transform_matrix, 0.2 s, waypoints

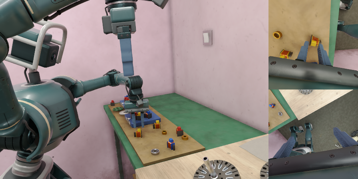R 385 -298 410, 0 0 -100, 0 -100 0, 110. L 403 149 74, 0 0 -100, -100 7 0, 27. Base. Camera 389 -768 465, 1 97 -23, 99 -3 -10
right matrix: 1.000 0.000 0.000 0.385 0.000 -1.000 0.000 -0.298 0.000 0.000 -1.000 0.410; gripper: 0.110
left matrix: -0.074 -0.997 0.002 0.403 -0.997 0.074 0.003 0.149 -0.003 -0.002 -1.000 0.074; gripper: 0.027
base: 0.000 0.000 0.000

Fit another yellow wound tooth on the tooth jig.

right matrix: 1.000 0.000 0.000 0.385 0.000 -1.000 0.001 -0.298 0.000 -0.001 -1.000 0.410
left matrix: -0.082 -0.997 0.001 0.403 -0.997 0.082 0.004 0.149 -0.004 0.000 -1.000 0.056; gripper: 0.026
